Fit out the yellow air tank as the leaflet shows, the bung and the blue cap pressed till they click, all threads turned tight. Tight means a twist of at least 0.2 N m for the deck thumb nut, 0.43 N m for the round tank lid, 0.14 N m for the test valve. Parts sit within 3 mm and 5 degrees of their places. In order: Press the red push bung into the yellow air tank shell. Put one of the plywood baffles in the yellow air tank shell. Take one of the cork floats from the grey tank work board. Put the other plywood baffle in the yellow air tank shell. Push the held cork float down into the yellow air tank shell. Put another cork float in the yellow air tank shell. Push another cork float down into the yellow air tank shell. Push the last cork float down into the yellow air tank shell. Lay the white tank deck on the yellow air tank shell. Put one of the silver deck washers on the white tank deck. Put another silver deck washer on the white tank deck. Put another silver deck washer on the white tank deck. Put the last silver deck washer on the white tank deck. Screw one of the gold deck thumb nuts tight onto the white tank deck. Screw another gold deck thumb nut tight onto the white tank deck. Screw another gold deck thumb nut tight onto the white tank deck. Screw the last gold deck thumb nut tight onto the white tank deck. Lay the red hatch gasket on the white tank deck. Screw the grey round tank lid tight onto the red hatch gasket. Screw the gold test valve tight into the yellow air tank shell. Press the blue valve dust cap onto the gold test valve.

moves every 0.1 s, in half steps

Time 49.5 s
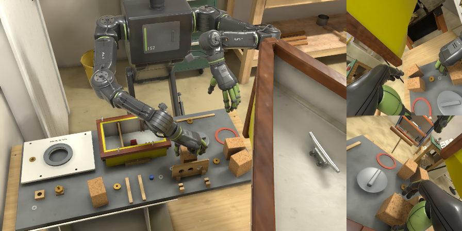C544 R517747454500600500599500516070t515504624i524589625m506589626r490540566l479539559e438698497 L546709486500600500447500585096t515512623i521394624m504394625r487393622l472396602e596678546

R498510504
hold
hold
R498496501t500506500i500495500m500495500
hold
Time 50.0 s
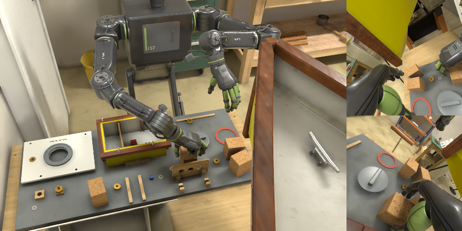C544 R517748455500600500599500516068t515505624i524588625m506588626r490540566l479539559e438699497 L546709486500600500447500585096t515512623i521394624m504394625r487393622l472396602e596678546

Rt500505500i500495500m500495500
Rt500505500i500495500m500495500
Rt500505500i500495500m500495500
Rt500504500i500495500m500495500
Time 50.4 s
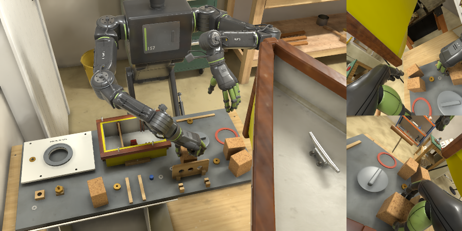C544 R517748454500600500599500516053t515513624i524581625m506581626r490540566l479539559e438699497 L546709486500600500447500585096t515512623i521394624m504394625r487393622l472396602e596678546

Rt500504500i500495500m500495500
Rt500499500i500499500m500499500
Rt500507500i500498500m500497499r500500499
Rt501515498i499495499m500494498r500500497l500500498
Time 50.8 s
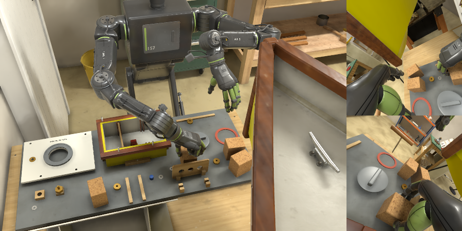C544 R517748455500600500599500516050t515514625i524579625m506578626r490540566l479539559e438699497 L546709486500600500447500585096t515512623i521394624m504394625r487393622l472396602e596678546

Rt501520497i499492499m500491498
Ri499491499r500500497l501500497
Rt501519497i499489499m500489498r500500497
Rl501501498
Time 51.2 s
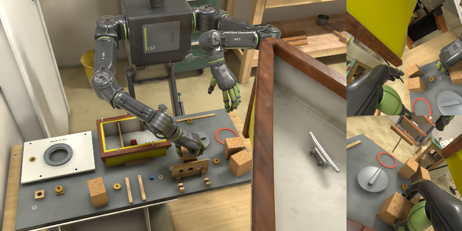C544 R517748455500600500599500516048t515515624i523578625m506578626r490540561l479540555e438699497 L546709486500600500447500585096t515512623i521394624m504394625r487393622l472396602e596678546

Rr500500497l500500498
hold
Rr500501497l500500498 Lr500502500
Li501500500m501500500r500520501l501508504
Li502500500r501551487l503537506
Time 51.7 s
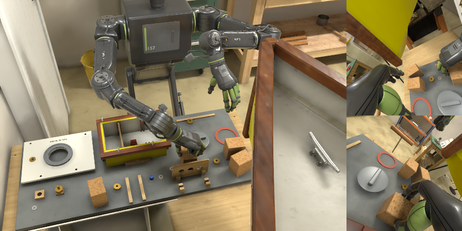C544 R517748455500600500599500516048t515515624i523578626m506578626r490541558l479540553e438699497 L546709486500600500447500585096t515512623i522395624m505394625r488408623l473402605e596678546

Rr500501498l500501498 Li502500500m502500500r502561457l507561486
Lr502540448l506552460
Ll504524457
Rr499501499l500501499 Lr501501488l500503472
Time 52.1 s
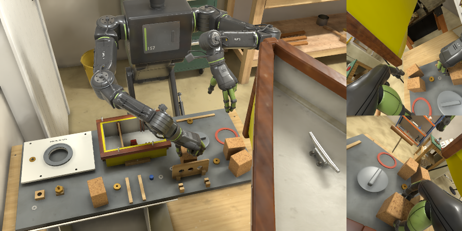C544 R517748455500600500599500516048t515515624i523578626m506578626r490542556l478541551e438699497 L546709486500600500447500585096t515512623i523394624m506394625r490460570l479462567e596678546

Lr500500498l500500492
R500496503 Lr500500498l501500498
R498486504 Ll501500498
R497470507 Lr500500498l500499497
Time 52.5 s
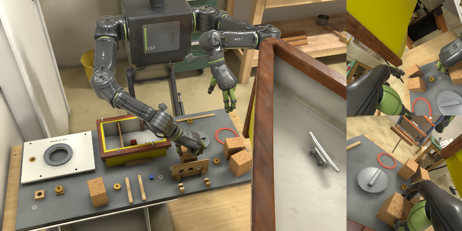C544 R517747455500600500599500516048t515515624i523578626m506578626r490543556l478542550e438699497 L546709486500600500447500585096t515512623i523394624m506394625r490460568l479462561e596678546

R495450511500504500500 Lr500500498l500500499
R494434519500508500500e477464494 Ll500500499
R491414526500514500500
R488398532500518500500
